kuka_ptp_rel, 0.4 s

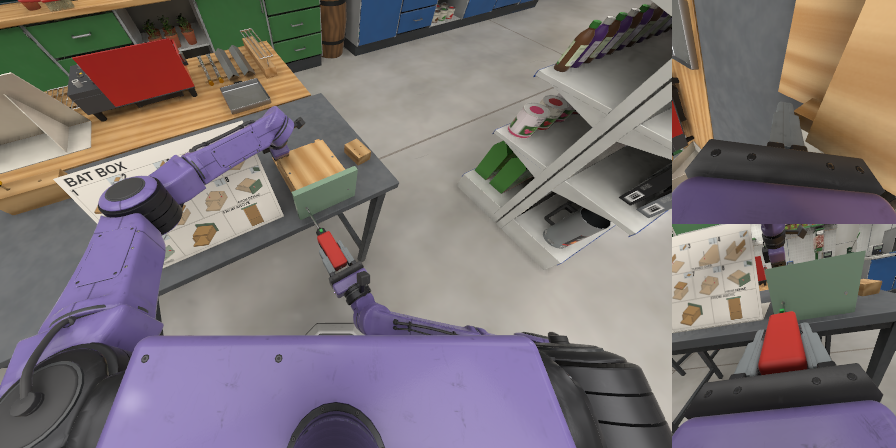R joints 6 39 105 122 -93 56 79, 366 12 51, 88 48 -2, 48 -88 3, 46. L joints 79 25 92 64 25 87 -39, 714 209 91, 48 27 -83, -72 -42 -55, 0. Torso joints 799. Base. Head 0 60. Camera 115 -1 638, 50 0 -87, 0 -100 0

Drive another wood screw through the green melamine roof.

R: PTP_REL {A1 0.10, A2 -0.12, A3 0.01, A4 -0.10, A5 0.13, A6 -0.04, A7 -0.06}
R: GRIP(35.9)
L: GRIP(0.4)
